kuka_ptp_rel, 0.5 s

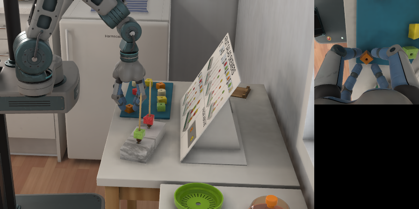R joints 90 -103 13 127 0 39 61, 357 -96 41, 0 0 -100, 68 -74 0, 39, tips 0 -29 158, 28 0 158, 0 29 158, -29 0 157. Torso joints 541. Base. Camera 337 -1705 810, 6 90 -43, 100 -6 2

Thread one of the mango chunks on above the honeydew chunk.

PTP_REL {A1 -0.18, A2 0.17, A3 1.16, A4 0.35, A5 0.00, A6 -1.52, A7 0.01}
GRIP(32.3)
SET_thumb({thumb_x 0.0, thumb_y 6.0, thumb_z 0.2})
SET_index({index_x -5.9, index_y 0.0, index_z 0.0})
SET_middle({middle_x 0.0, middle_y -4.9, middle_z 0.0})
SET_ring({ring_x 5.1, ring_y 0.0, ring_z 0.0})
